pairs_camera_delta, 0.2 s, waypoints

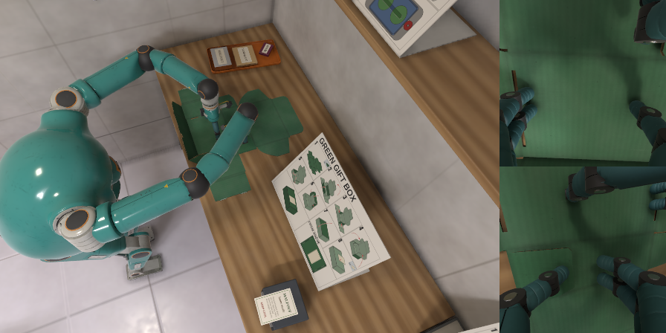R -42 -140 1310, -15 16 98, -32 -94 10, 32, tips 0 -25 145, 12 24 147, -12 24 147. L -147 -161 1343, -1 46 89, 33 84 -43, 112, tips 0 65 146, 12 -65 147, -12 -63 148. Base. Camera 1979, 3 -47 -88

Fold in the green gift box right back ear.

R: position x=+2 y=+0 z=+1 rotation rx=+0.4 ry=-0.1 rz=+0.7 grip=+1 thumb thumb_x=+0 thumb_y=-1 thumb_z=+0 index index_x=+0 index_y=+0 index_z=+0 | L: position x=+0 y=-3 z=-3 rotation rx=+1.3 ry=-0.8 rz=+1.0 grip=-3 thumb thumb_x=+0 thumb_y=-3 thumb_z=+2 index index_x=+0 index_y=-2 index_z=+0 middle middle_x=+0 middle_y=+4 middle_z=+2 | base forward=+0 left=+0 turn_left=+0.0
